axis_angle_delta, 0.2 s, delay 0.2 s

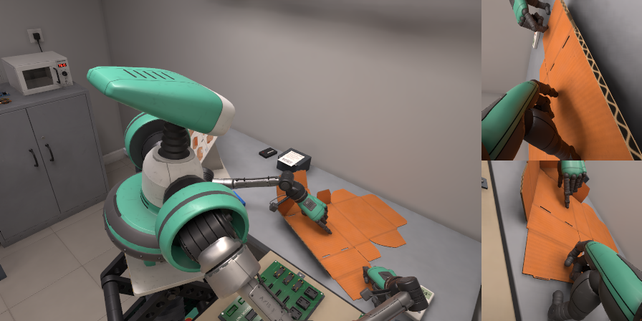R 534 -315 -1, 12 9 -99, 37 92 13, 28, tips 16 17 106, 16 77 108, 6 44 74, -10 41 66, -22 39 60. L 561 -12 11, 52 10 -85, -21 98 -1, 73, tips 11 13 122, 13 -107 123, 6 -44 74, -10 -40 66, -22 -39 59. Base. Camera -129 -663 843, 39 75 -54, 90 -44 5

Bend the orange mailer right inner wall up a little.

right position: 0.2 1.9 -1.3; rotation: 0.65 0.76 0.01 1.0; gripper: 3.0; thumb: 0.1 -0.1 0.1; index: 0.0 0.0 0.1; middle: 0.0 0.0 0.0; ring: 0.0 0.0 0.0; little: 0.0 0.0 0.0
left position: 0.1 0.1 -1.5; rotation: 0.18 0.97 -0.18 1.5; gripper: 5.8; thumb: 1.5 -0.4 0.2; index: 0.8 0.1 0.1; middle: 0.0 0.0 -0.1; ring: 0.0 0.0 -0.1; little: 0.0 0.0 0.0
base: 0.0 0.0 0.0
